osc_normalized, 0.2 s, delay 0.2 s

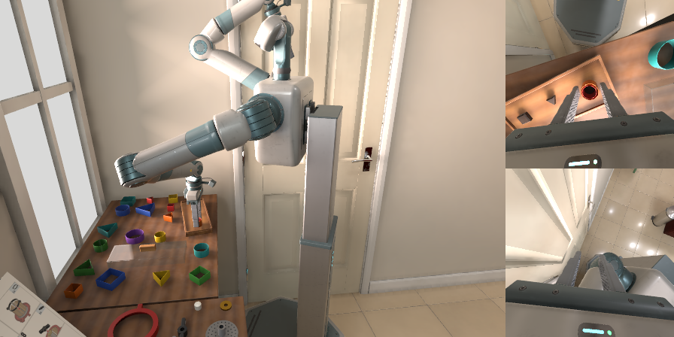R 107 -314 736, -32 -26 -91, -63 77 0, 41. L 420 65 43, 0 0 -100, -30 96 0, 49. Base. Camera -245 1166 807, 31 -87 -38, -94 -33 -2

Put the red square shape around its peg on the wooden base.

[0.000, 0.000, 0.000, 0.000, 0.000, 0.000, 0.35, 0.009, -0.007, 0.151, 0.000, 0.000, 0.000, 0.24, 0.000, 0.000, 0.000]
